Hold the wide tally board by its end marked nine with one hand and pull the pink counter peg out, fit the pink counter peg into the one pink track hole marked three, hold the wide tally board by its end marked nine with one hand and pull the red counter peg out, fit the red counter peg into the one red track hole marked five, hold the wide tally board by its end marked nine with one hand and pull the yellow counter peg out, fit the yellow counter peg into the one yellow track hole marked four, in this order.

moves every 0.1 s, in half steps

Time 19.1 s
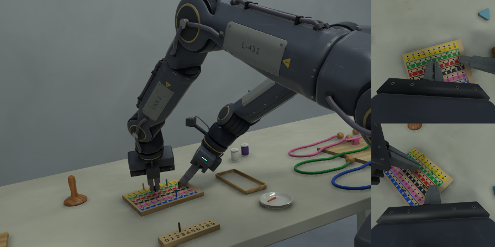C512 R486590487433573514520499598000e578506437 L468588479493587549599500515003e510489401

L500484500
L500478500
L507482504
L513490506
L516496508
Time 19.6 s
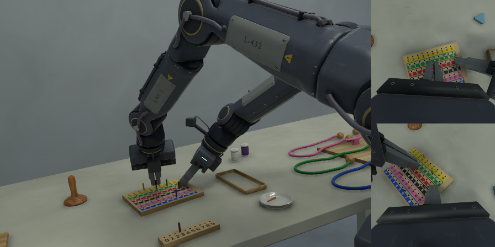C512 R486590487433573514520499598000e578506437 L469584480492587550599500515003e512486401

L516500508
L511504504
L504506499
L503506499
L502504501
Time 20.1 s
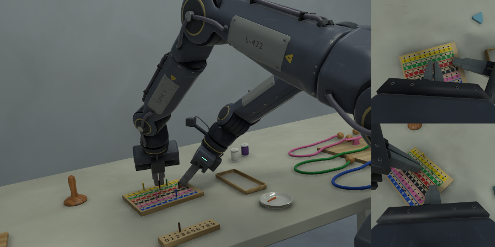C512 R486590487433573514520499598000e578506437 L471585481492587549599500515003e513487401

hold
L500500500
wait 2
L503502499
L503504499
L502506501
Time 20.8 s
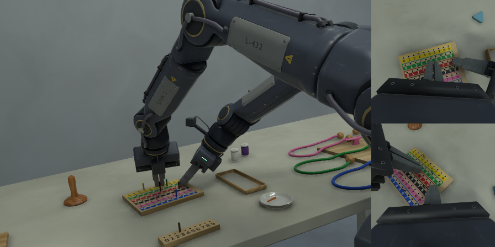C512 R486590487433573514520499598000e578506437 L471586481492587550599500515003e513487402

L500508500
L500510500
L500512500
L500512500
L501510498
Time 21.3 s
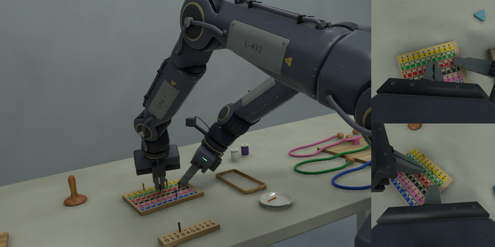C512 R486590487433573514520499598000e578506437 L471588481493586550599500515003e512489402

hold
hold
L500504500
L500500500500500500512
hold
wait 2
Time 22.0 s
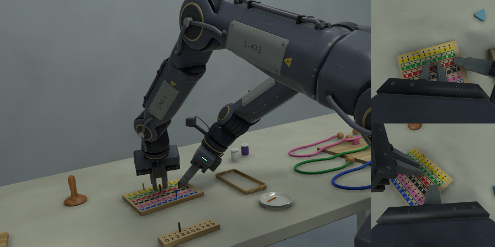C512 R486590487433573514520499598000e578506437 L471588481493586550599500515015e512489402

hold
L503490499
L500480500
L497474501
L490476505
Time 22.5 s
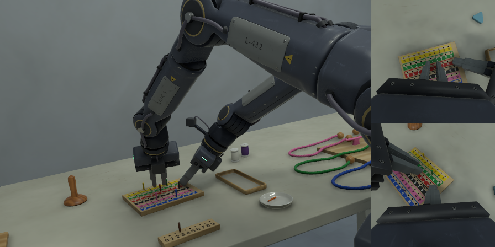C512 R486590487433573514520499598000e578506437 L471585481492586550599500515015e513487401

L475482513
L461492521
L452500524
L455506521
L473514512500500500500
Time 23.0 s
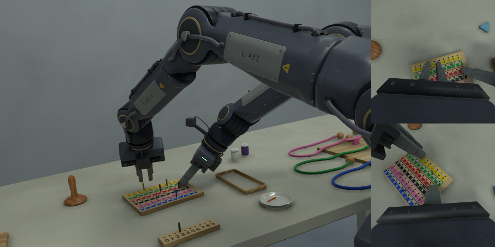C512 R486590487433573514520499598000e578506437 L461583486493586550599500515015e510496403

L489518507
L497518503
L499514502
L503512499
L503508499
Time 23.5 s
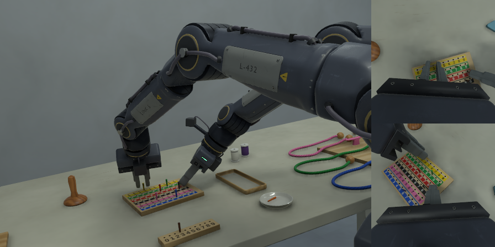C512 R486590487433573514520499598000e578506437 L459587487493586550599500515015e509501404

hold
hold
L500498500500500500485
hold
hold
hold
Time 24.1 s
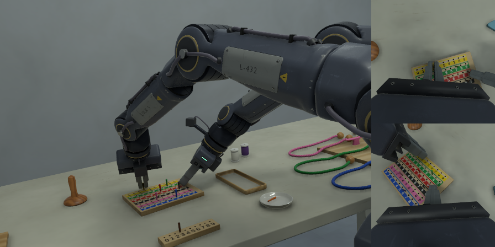C512 R486590487433573514520499598000e578506437 L459588487493586550599500515003e508501404

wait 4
L500496500
L500490500
L500484500
L502478501
L508482503
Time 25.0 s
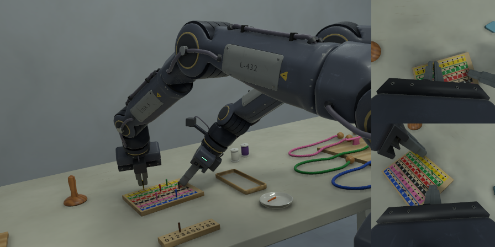C512 R486590487433573514520499598000e578506437 L459585487493586550599500515003e509500404

L515492505
L516496508
L515498507
L509504503
L506506502
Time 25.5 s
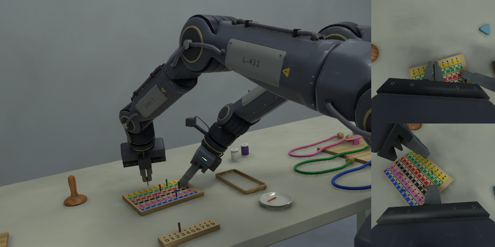C512 R486590487433573514520499598000e578506437 L462584488493586550599500515003e511498405

L502506501
hold
L500502500
hold
hold
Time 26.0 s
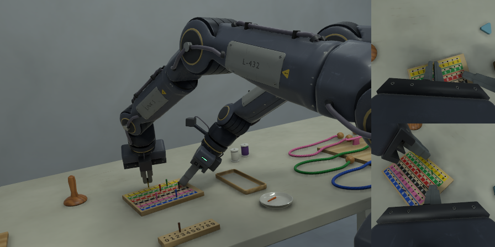C512 R486590487433573514520499598000e578506437 L463585488493586550599500515003e511499405

hold
L503502499
L503504499
L503506499
L502508501
L500510500
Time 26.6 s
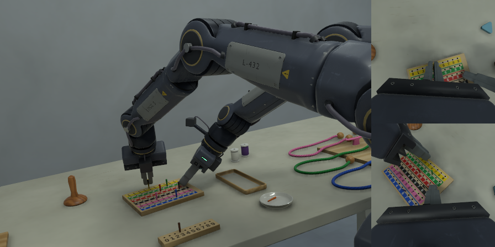C512 R486590487433573514520499598000e578506437 L463587488493586550599500515003e511499405

L501512498
L501512498
L501512498
hold
hold
L501504498
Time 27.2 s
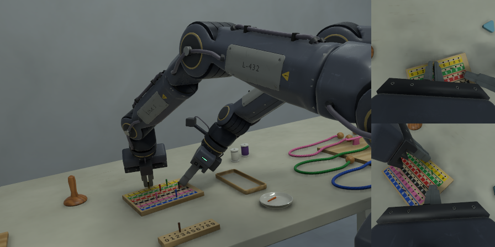C512 R486590487433573514520499598000e578506437 L463588488492586550599500514003e510501405

L500500500498500499512
hold
hold
hold
hold
hold
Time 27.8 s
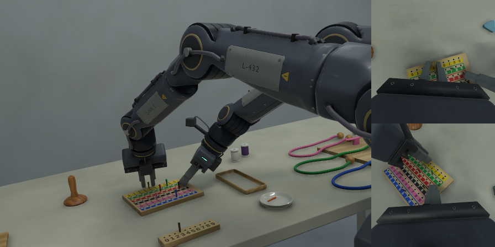C512 R486590487433573514520499598000e578506437 L463588489493587549599500514015e510501405

R511534493 L503496499
R508524494 L503488499
R506512496 L500476500
R504496495 L500466500
R506476496 L503456497
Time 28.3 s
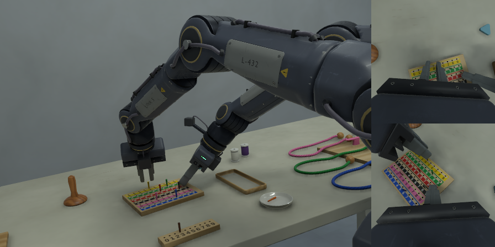C512 R487589486435575513519500598000e578506436 L462583489493587549599500514015e511498405

R510450495 L505444491
R516432497500500500533 L506436483500500500518
R525430494 L506434475
R532430494500500500540 L508432469500500500540
R536436493500500500540 L508438465500500500540
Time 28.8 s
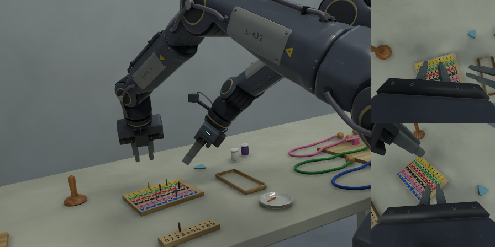C512 R492572485435575513519500598021e581490434 L463566483493586550599500515034e513483400

R539446492500500500540 L508446463500500500534
R532464492500500500533 L506464468
R525476494 L506476477
R514490496 L504490489
hold
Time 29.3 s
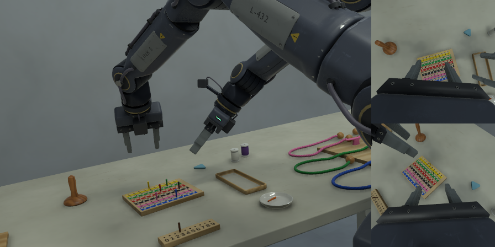C512 R498565484435575513519500598061e587479433 L464559477493586550599500515060e515473394

hold
L503498499
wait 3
L505498497
hold
hold
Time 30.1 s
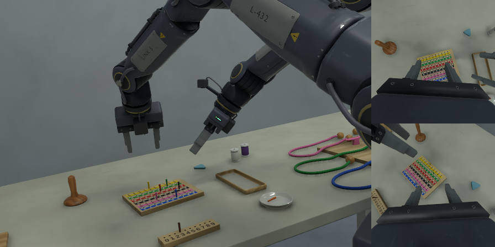C512 R498565484435575513519500598061e587479433 L465559477493587550599500515060e515473394

hold
hold
hold
hold
hold
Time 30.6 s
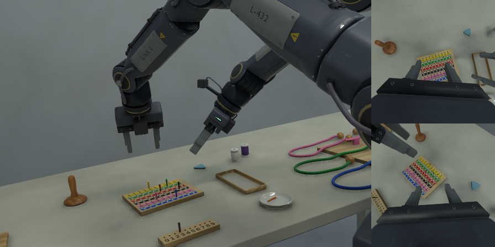C512 R498565484435575513519500598061e587479433 L465559477493587550599500515060e515473394

hold
hold
hold
hold
hold
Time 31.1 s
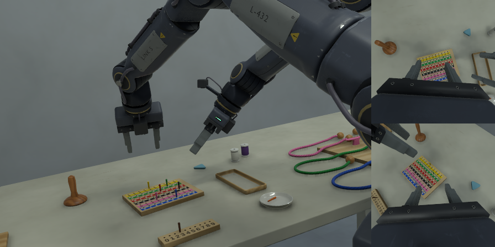C512 R498565484435575513519500598061e587479433 L465559477493587550599500515060e515473394

done
